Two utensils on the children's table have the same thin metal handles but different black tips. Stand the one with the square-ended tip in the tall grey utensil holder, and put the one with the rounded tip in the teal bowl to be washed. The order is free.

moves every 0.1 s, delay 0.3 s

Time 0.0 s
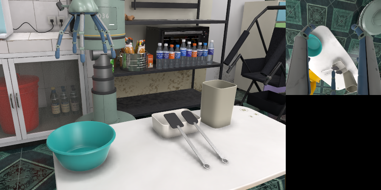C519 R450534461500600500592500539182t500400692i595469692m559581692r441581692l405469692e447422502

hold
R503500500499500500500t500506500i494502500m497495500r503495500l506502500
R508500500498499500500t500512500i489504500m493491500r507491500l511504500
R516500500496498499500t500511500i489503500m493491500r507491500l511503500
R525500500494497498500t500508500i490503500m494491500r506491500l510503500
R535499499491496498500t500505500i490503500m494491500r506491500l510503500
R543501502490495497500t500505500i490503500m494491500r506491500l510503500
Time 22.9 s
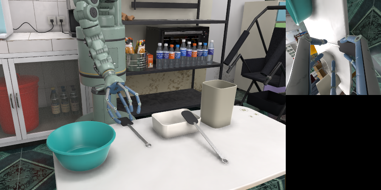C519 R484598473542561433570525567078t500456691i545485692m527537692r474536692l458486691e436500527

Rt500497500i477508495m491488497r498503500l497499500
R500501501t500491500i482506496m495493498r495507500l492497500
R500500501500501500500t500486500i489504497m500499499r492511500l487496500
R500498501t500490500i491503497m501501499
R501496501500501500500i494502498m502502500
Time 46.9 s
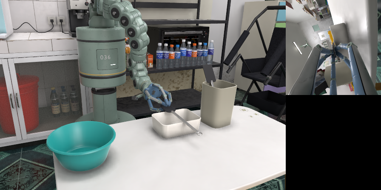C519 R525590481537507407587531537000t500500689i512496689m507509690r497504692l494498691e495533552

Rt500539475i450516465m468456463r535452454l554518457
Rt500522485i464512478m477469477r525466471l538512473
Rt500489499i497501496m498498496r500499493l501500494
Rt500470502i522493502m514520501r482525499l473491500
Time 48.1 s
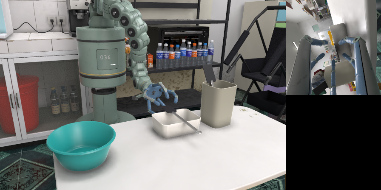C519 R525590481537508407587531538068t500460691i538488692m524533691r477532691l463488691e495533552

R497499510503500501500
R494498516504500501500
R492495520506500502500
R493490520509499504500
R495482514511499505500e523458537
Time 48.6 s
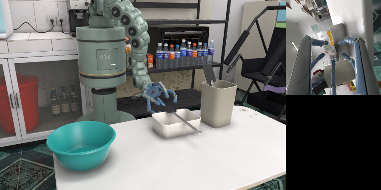C519 R524590483537511408587531538067t500461691i538488691m523532691r477532691l463488691e496531554

R497477504512500506500e526453539
R502474497514501506500e522450535
R503476487515502506500e515449517
R507480480516502507500e508447494
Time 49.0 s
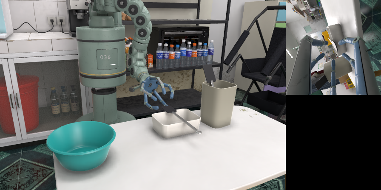C519 R521587491538524411584530544067t500461691i537488691m523532691r477532691l463488691e502518566

R509486475517501508500e502446473
R511490473517501508500e497447457
R512495469517500508500e488453447
R513499466517499507500
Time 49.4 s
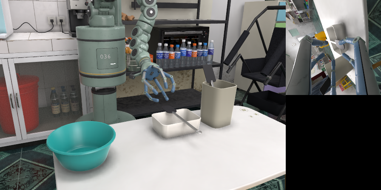C519 R522579487535546418582527551067t500461691i537488691m523532691r477532691l463488691e507497572

R510501470514499505500
R507501479510498503500
R506503485507498502500
R507503486506499502500
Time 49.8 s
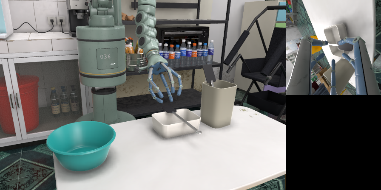C519 R527579475528567432579524556067t500461691i537488691m523532691r477532691l463488691e504478552

R507503486506499502500
R506504487505499501500
R504504489504500501500
R504502490504500501500
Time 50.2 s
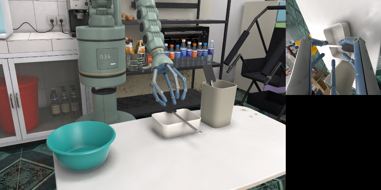C519 R530580468525576440578521559067t500461691i537488691m523532691r477532691l463488691e499474539

R503502492503499501500
R501502496502499501500
hold
R501500500
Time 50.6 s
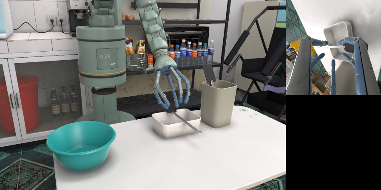C519 R531581463524580446577518561067t500461691i537488691m523532691r477532691l463488691e498473529

hold
hold
hold
hold
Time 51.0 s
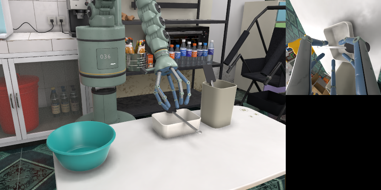C519 R532582463524581447576518562067t500461691i537488691m523532691r477532691l463488691e497474528

hold
R500499499
hold
hold
hold
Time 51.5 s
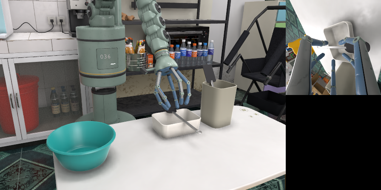C519 R532582462524581447576518562067t500461691i537488691m523532691r477532691l463488691e497473528

R502504498500501500500t500505500i496501500m497496500r503496500l505502500
R504509496500502501500
R506514493500503501500t500505500i496501500m497496500r503496500l505502500
R506518491500504500500t500505500i496501500m497496500r503496500l505501500
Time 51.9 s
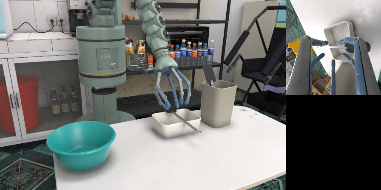C519 R532582462524581447577518562066t500461691i537488691m523532691r477532691l463488691e497473528

R506518488t500505500i496501500m497496500l505501500
R506515488t500505500i496501500m497496500r503496500l505501500
R504512490t500505500i496501500m497496500r503496500l505501500
R505506492t500505500i496501500m497496500l504501500
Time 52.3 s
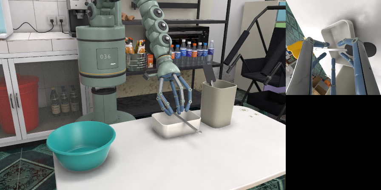C519 R534589459521582446579518558051t500469691i532490691m519526691r481526691l470490691e500480527

R503503495t500505500i496501500m497496500r503496500l504501500
Rt500504500i496501500m497496500l504501500
Rt500504500i496501500m497496500r503497500l504501500
Rt500504500i496501500m497496500r503497500l504501500
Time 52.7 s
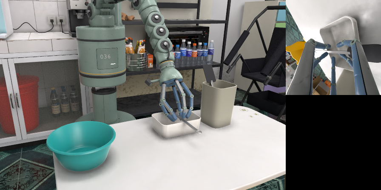C519 R535593456521582446579518558039t500476691i526491691m515521691r484522691l476492691e501487525

Rt500504500i496501500m497496500r503497500l504501500
Rt500504500i496501500m497496500r503497500l504501500
Rt500504500i496501500m497496500r503497500l504501500
Rt500504500i496501500m497496500r503497500l504501500
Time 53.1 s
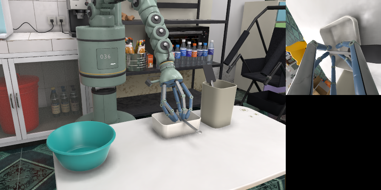C519 R535593456521581446579518558027t500482691i521493691m511516691r488517691l481494691e501487525

Rt500504500i496501500m497496500r503496500l499500500
Rt500504500i496501500m497496500l499500500
Rt500504500i496501500m500500499r503496500
Rt500499500i496501500m501501500r503496500
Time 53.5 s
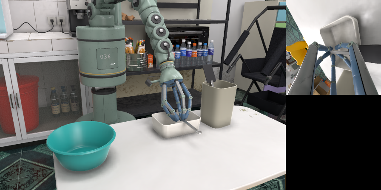C519 R536593456521581446579518558016t500487691i516495691m508511691r491513691l484495692e501487525

Rt500499500i496501500r500501500
Ri496501500
Ri495502500
Rt500504498i496501498m497496498r504495498l505502498
Rt500503499
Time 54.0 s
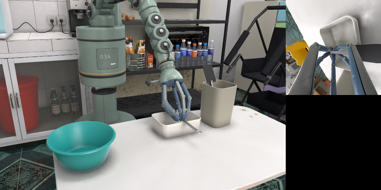C519 R536593456521581446579518558013t500488692i512496692m508511692r493510692l483495692e501487525

hold
Rm499498499r503496499l504501499
hold
hold
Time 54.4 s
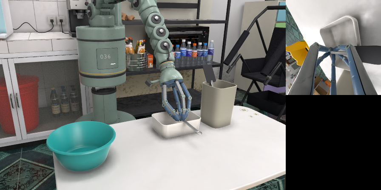C519 R536593456521581446579518558010t500489691i509497691m507509691r493510691l484495691e501487525

hold
R499501501
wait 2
R499499501
R499495501
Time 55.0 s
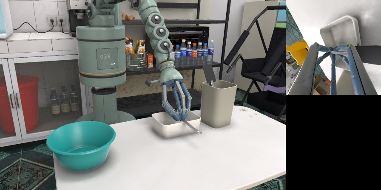C519 R536593456521581446579518558010t500489691i510497691m507509691r493510692l484495691e501487525

R498488499t500503499m500498500r503496498l503500500
R495481497500501500500m500498500l500499501
R490473494499501500500
R486467491497501500500
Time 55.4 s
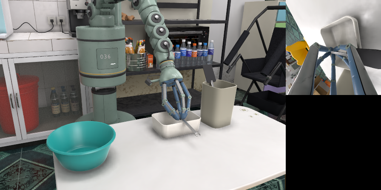C519 R535592456521581446579518558010t500489691i509497691m506509691r493510692l486496691e501486525

R479468487496502499500m500498500l500499500
R473473483496503499500m500498500l501499500
R468479479495504499500m500498499l501499499e481485494
R467484478494504499500m501498499l501499499e479494494
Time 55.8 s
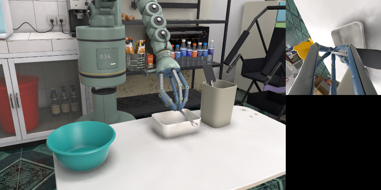C519 R531580452521579443580520556010t500489691i509497691m506509691r493510692l485495691e498477525

R463487476493504498500m501498499l500499499e474500495
R458488473493505498500m501498499l500499500e469505497
R462491474493504498500m501498499l501499500e469508495
R462494473493504498500m501498499l502501499e467512494
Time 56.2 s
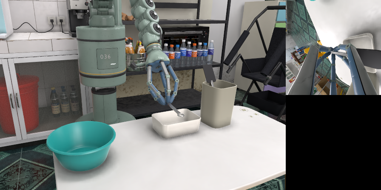C519 R518571443519574436583523550010t500489691i509497691m506509691r493510692l486495691e490471523

R460496472493504498500m501498500l502501500
R459500472493504498500m501498500
R459502472493503498500m501498500l501500500
R459502471493503498500m501498500
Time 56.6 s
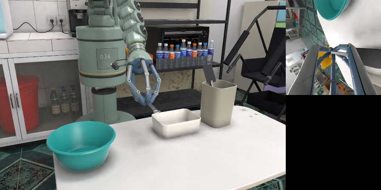C519 R500567431515567427587525542010t500489691i509497691m506509690r493510692l486495690e477474521

R458502471493503498500m501498500
R458503470493504498500m501498500
R458503471493504498500m501498500
R459503472493503498500m501498499
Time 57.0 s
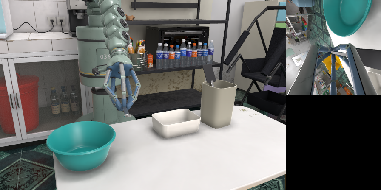C519 R483567418512560421590527535010t500489691i509497691m506509691r493510692l486496691e461482516

R461501473493503498500m501498499
R466502476494503498500m501498499e471525494
R472501481495502499500m501498500l501499500e479520495
R482503489496501499500m501498500l501499500e486516498
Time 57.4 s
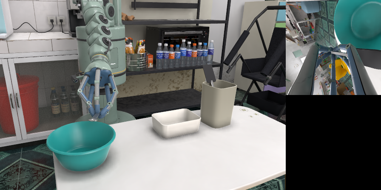C519 R465568405509552415592528527010t500489691i509497691m506509691r493509692l486496691e446492511

R489500493m501498500l501499500e492511499
Rm501498500l501499500
Rm501498499l501499499
R500502501m501498499l501499499
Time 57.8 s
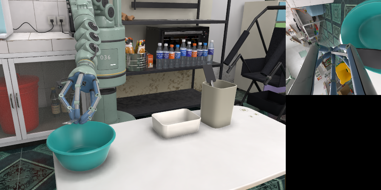C519 R455568398507546412593528522010t500489691i509497691m506509691r493510692l486496691e437500508

Rm501498500l501499500
R500504501m501498500l501499500
R500509501m501498499l501499500
R499517501500499500500m501498500l501499500
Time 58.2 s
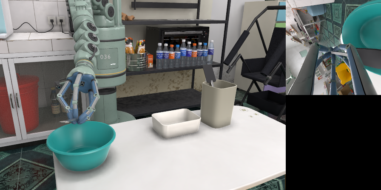C519 R454567397507546411593528522010t500489691i509497691m506509691r493509692l486496690e436501508

R500527502499498500500m501499500l501499500
R499531501m501498500l501499500
R499532501499499499500m501498500l501499500e500533501
R499529500m501498500l501499500e505522497
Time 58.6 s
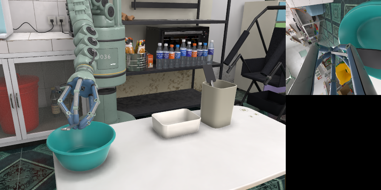C519 R454573398508546412593528523010t500489691i509497691m506509691r493510692l486495690e435505509

R500524500m501498500l501499500e509516495
R501516500m501498499l501499500e509508497
R501508501m501498499l501499500
R500504501m501498499l501499499
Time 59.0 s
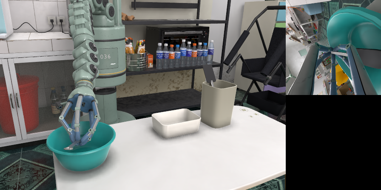C519 R454586398510545411593527524010t500489691i509497691m506509691r493510692l486495690e435518509

Rm501498500l501499500
Ri498500500m501498500l501500500
R500499499501500501500m501498500
Ri498500499m501498499
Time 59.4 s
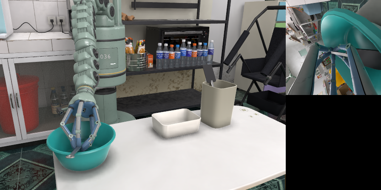C519 R454590399510545411593527524010t500489691i509497691m506509691r493509692l486496690e437522508

Ri498500499m501498499
Ri498500499m501498500
Ri498500499m501498500
Rm501498500
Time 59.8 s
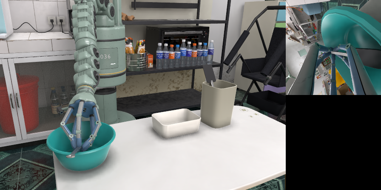C519 R454590398510546412593528524010t500489691i509497691m506509691r493509692l487496690e438521508

Ri498500499m501498499
Rm501498499
Rm501499499
Rm501499500l501500500
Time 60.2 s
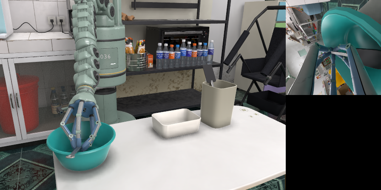C519 R454590398510546412593528524010t500489691i509497691m506509691r493509692l487496690e438521508

Rm501499500
Rt500502499m500499500r502497499l501500500
Rt500501500i499500500m500499500r501499500
Rt500499500i501500500m500501500r500501500l499500500
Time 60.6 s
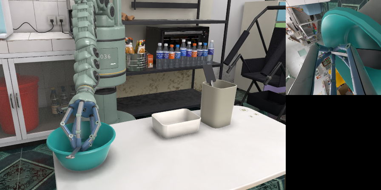C519 R454590398510546412593528524010t500489691i509497691m507509691r493509692l487496690e438521508

Rt500499500i501500500m501501500r499501500l498499500
Rt500498500i502499500m501502500r499502500
Rt500497500i502499500m502502500r498502500l497499500
Rt500493500i506498500m504505500r497505500l494498500
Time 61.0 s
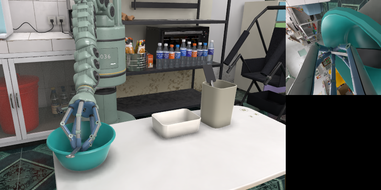C519 R454590398510546412593528524012t500488692i510497691m507510691r492510692l486496691e438521508

Rt500489500i513496500m508511500r494508500l487496501
Rt500485500i516495500m510513500r492512500l484495501
Rt500484500i516495500m510513500r490513500l483495501
Rt500484500i515495500m509513500r490514499l484495500
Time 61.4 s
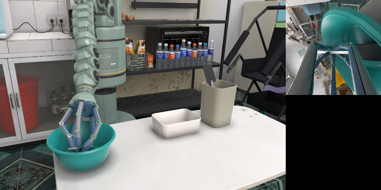C519 R454590398510546412593528524024t500482692i516495691m511515691r490514692l481494691e438521508

Rt500486500i514495500m508511500r491512499l486496500
Rr494508500l493498500
Rl499500500
R500499500l502501500
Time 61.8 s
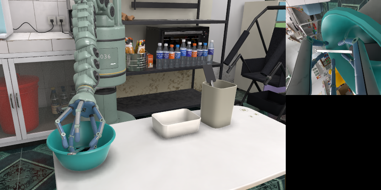C519 R454590398510546412593528524066t500460692i537488691m523532691r477531691l459487692e438521508

R500496500
R500491501499500500500
R500483504
R500476507
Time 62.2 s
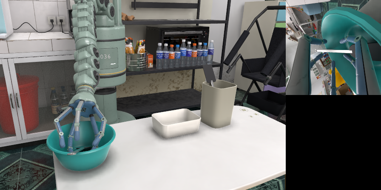C519 R454589398510546412593528524079t500455692i543486691m527537691r473537692l456486692e438521508

R499467507
R499463508501500499500
R499458507
R499458507
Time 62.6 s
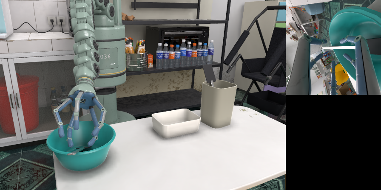C519 R454581400509545411593528524079t500455692i543486691m527537691r473537692l456486692e437512508

R500469506e490480515
R500479503
R504489502
hold
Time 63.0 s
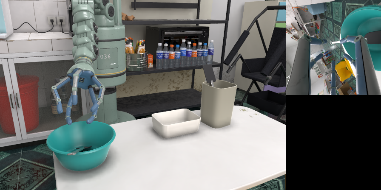C519 R453563403509545411593528523079t500455692i543486691m527537691r473537692l456486692e437493510

R498501500
hold
hold
hold
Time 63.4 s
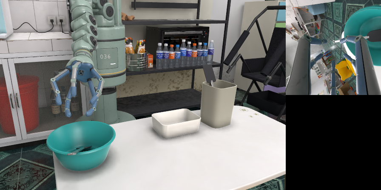C519 R453560404509545411593527524079t500455692i543486691m527537691r473537692l456486692e434491513

R502500500
R502499500
hold
hold
hold
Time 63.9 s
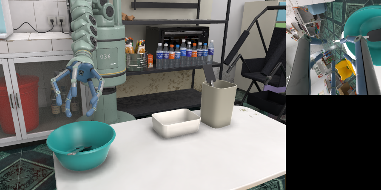C519 R454560404510545411593527524079t500455692i543486691m527537691r473537692l456486692e434491513

hold
hold
hold
hold
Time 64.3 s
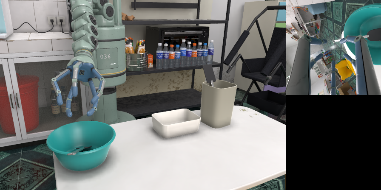C519 R454560404510545411593527524079t500455692i543486691m527537691r473537692l456486692e435491513

hold
hold
hold
hold
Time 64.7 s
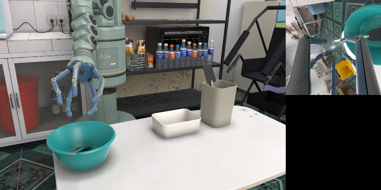C519 R454560404510545411593527524079t500455692i543486691m527537691r473537692l456486692e435491513

done
